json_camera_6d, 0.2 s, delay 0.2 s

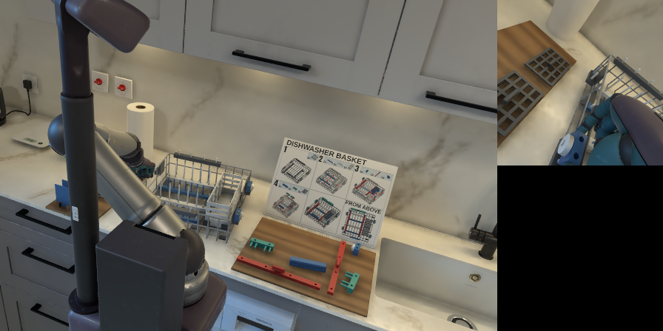R -388 66 1469, -15 87 47, 21 -43 88, 21, tips 14 21 124, 15 71 125, 6 45 63, -10 43 56, -22 42 51. Base. Camera 900, 13 -87 -47
{"arm": {"position": [-0.388, 0.066, 1.469], "rotation": [-0.967, -0.230, 0.114, 0.206, -0.433, 0.877], "gripper": 0.021, "thumb": [0.014, 0.021, 0.124], "index": [0.015, 0.071, 0.125], "middle": [0.006, 0.045, 0.063], "ring": [-0.010, 0.043, 0.056], "little": [-0.022, 0.042, 0.051]}, "base": [0.000, 0.000, 0.000]}

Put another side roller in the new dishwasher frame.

{"arm": {"position": [-0.391, 0.080, 1.477], "rotation": [-0.966, -0.235, 0.111, 0.206, -0.432, 0.878], "gripper": 0.006, "thumb": [0.016, 0.035, 0.121], "index": [0.017, 0.057, 0.122], "middle": [0.007, 0.045, 0.063], "ring": [-0.011, 0.042, 0.056], "little": [-0.022, 0.042, 0.051]}, "base": [0.000, 0.000, 0.000]}
